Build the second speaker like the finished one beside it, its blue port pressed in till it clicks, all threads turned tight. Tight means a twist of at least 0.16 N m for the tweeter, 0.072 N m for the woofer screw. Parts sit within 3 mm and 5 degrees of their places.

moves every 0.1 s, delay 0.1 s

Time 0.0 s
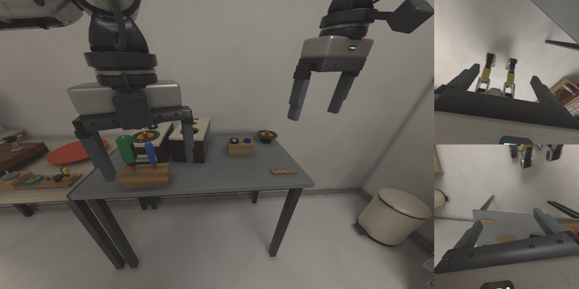C529 R548524328500600500407500462110e597488279 L470538303500600500593500538110e409496266 E477529

hold
R500497500 L500497500
R500491500e500491500 L500491500e500491500
R500483500e500482500 L500483500e500482500
R500476500e500477500 L500476500e500477500
R500473500e499477500 L500474500e501477500
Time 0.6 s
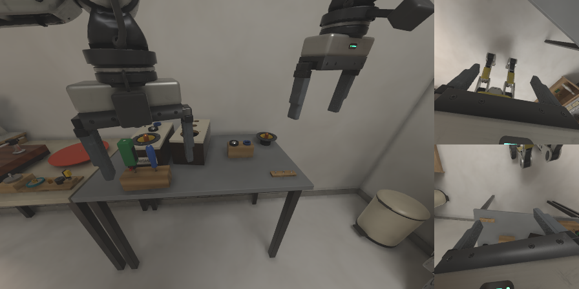C529 R548524328500600500407500462110e597487279 L470538303500600500593500538110e409496266 E477529

R500477500e499478500 L500476500e501478500
R500480500e500479500 L500479500e500479500
R500482500e501480500 L500482500e499480500
R500487500e502483500 L500487500e499483501
R500495500
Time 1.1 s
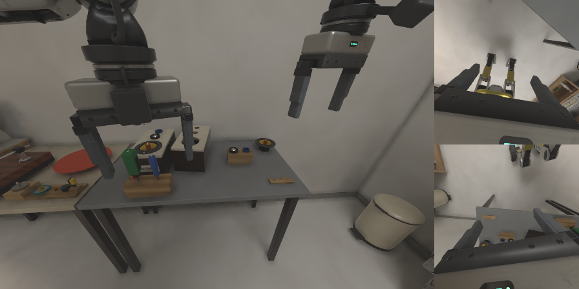C529 R548524328500600500407500462110e597487279 L470538303500600500593500538110e409496266 E477529

hold
R500500500
hold
hold
B502500500
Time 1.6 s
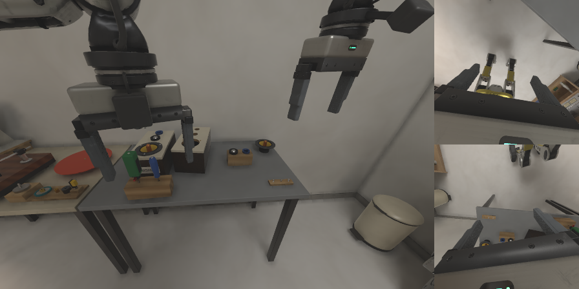C529 R548524328500600500407500462110e597487279 L470538303500600500593500538110e409496266 E477529

B511500498
B526500495
B541500491
B551499489
B556499489
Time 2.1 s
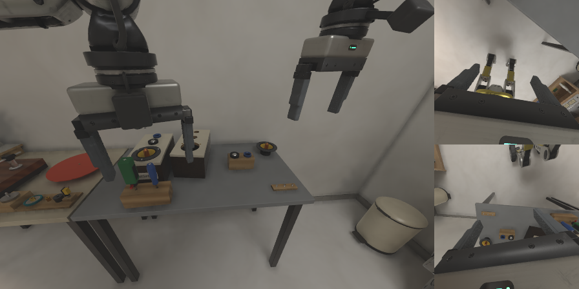C529 R548524328500600500407500462110e598487277 L470538303500600500593500538110e410496263 E477529

B555500489
B548500490
B536500492
B521500496
B509500499
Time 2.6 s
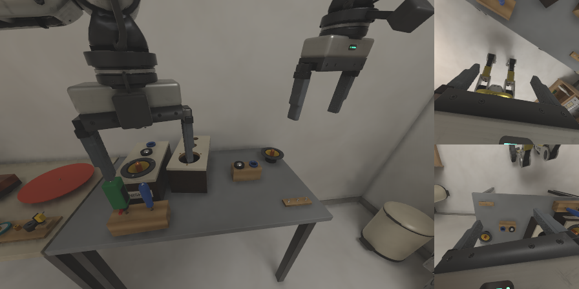C529 R548524328500600500407500462110e598487277 L470538303500600500593500538110e410496264 E477530

B509499500
B520500499
B535500499
B547500499
B556500499
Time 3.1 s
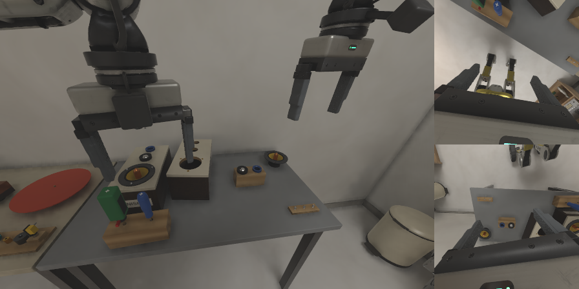C529 R548524328500600500407500462110e597487279 L470538303500600500593500538110e409496266 E477529

B561500499
B564500499
B563500499
B559500499
B552500499
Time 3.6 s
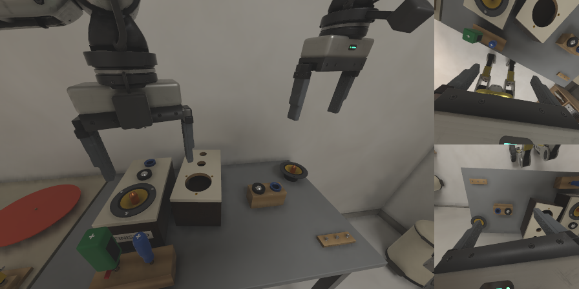C529 R548524328500600500407500462110e597487279 L470538303500600500593500538110e409496266 E477529

B542500499
B531500499
B518500499
B507500500
hold
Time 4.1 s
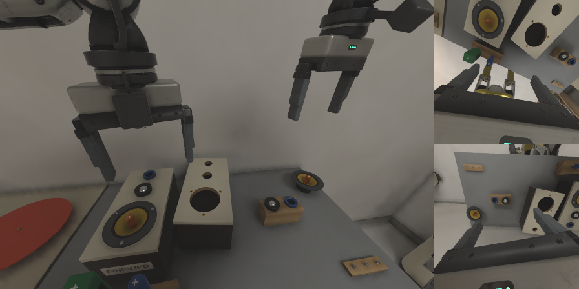C529 R548524328500600500407500462110e597487278 L470538303500600500593500538110e409496265 E477530

hold
hold
hold
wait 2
E512511
E536532
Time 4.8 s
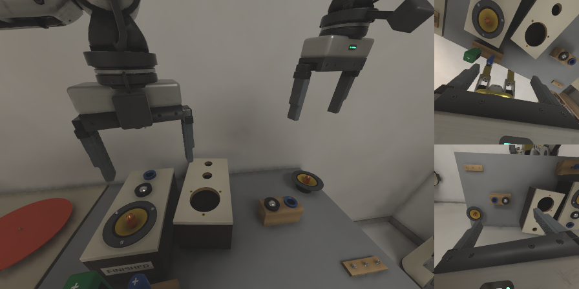C529 R548524328500600500407500462110e597487279 L470538303500600500593500538110e409496266 E477529

E560553
E569561
E554548
hold
hold
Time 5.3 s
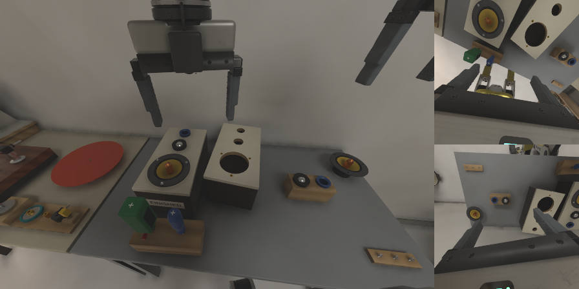C543 R572520312500600500401500489110e606483251 L490534309500600500599500511110e422492291 E493544

hold
hold
hold
hold
R503508501500503500496 L492503502
R506516503500506500491 L482507505
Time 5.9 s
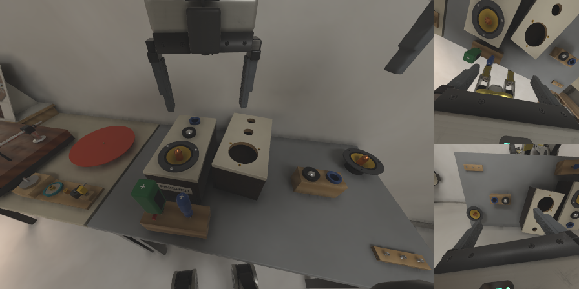C544 R575521311500600500400500494108e607483249 L491534310500600500600500508110e422492293 E495545

R508522505500508500500 L470512509
R510526506500510500491 L461515511
R512533507500513500500 L455517513
R515539508500516500491 L452518514e462516488
R516543508500517500500 L451518514e463516485
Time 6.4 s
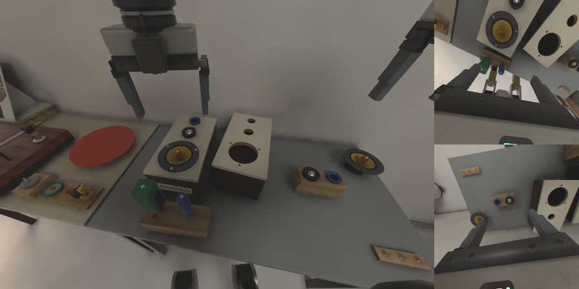C544 R581537314500600500401500515083e612490249 L470542316500600500600500508110e404500289 E495545

R516544508500517500491 L451518514e466517484
R516544508500517500500 L451519514
R515544508500517500492 L451519514
R514544508501517500500 L451519514
R514545507501517499494e504510507 L451518514
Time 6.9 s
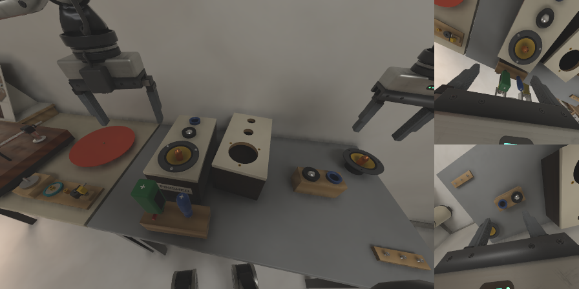C544 R589561318499600500411500546066e617498252 L443553324501600500600499508110e387510280 E495545

R513545506500517499500 L451518514
R512545506500517500500 L451518514
R511546506500517500500 L454518513
R510546505500516500500 L459516512e491507489
R508544504501516500500 L468512509
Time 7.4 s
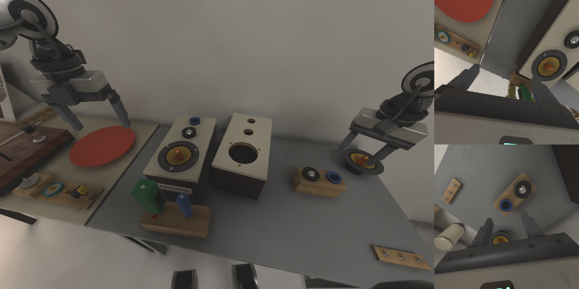C544 R595584321500600499428501570060e618503257 L420561330500600500600500508110e379517273 E495545

R505542503501515500500 L479507506
R502533502501510500500 L490504503
R501522501500504500500
R500510500500501500500
hold
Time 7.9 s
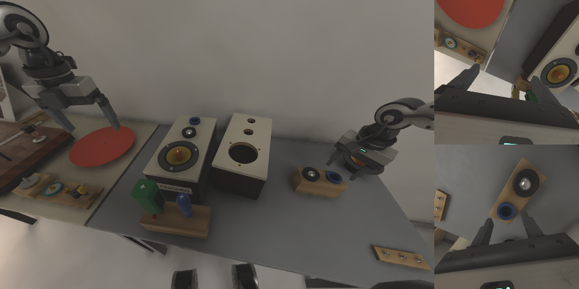C544 R597602322500600499442500582060e618510263 L412564333500600500600500508110e377519271 E495545

hold
hold
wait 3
R500511500
R500521499
R500522499
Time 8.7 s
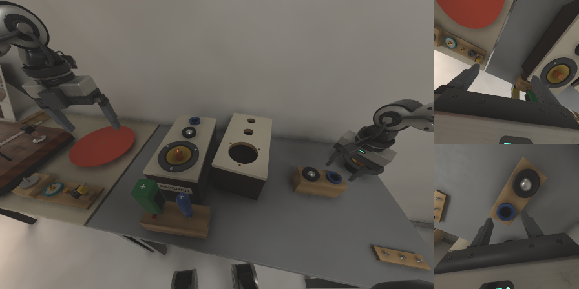C544 R597603322500600500442500582060e618510265 L413564333500600500600500508110e378519271 E495545

R500516500
R500509500
hold
hold
R500500500500500500460
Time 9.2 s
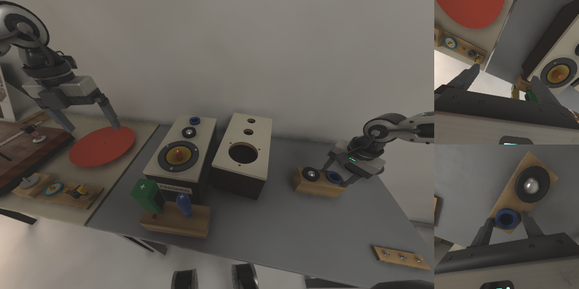C544 R597611322500600500442500582060e618512268 L413564333500600500600500508110e377518271 E495545

R500500500500500500460
R500500500500500500460
R500500500500500500490
R500500500500500500490
R500500500500500500490
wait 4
R500488500
R500476500
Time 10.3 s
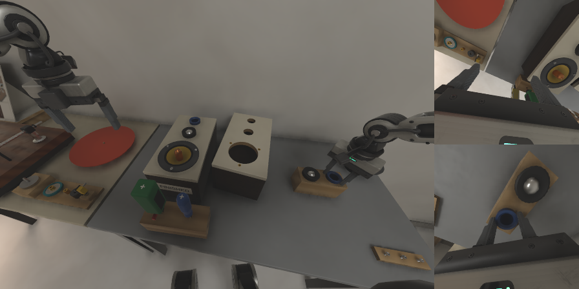C544 R597610322500600500442500582044e618512267 L413564333500600500600500508110e377518271 E495545

R499463500
R499456499e500484483
R500451500
R500451500
R500460500
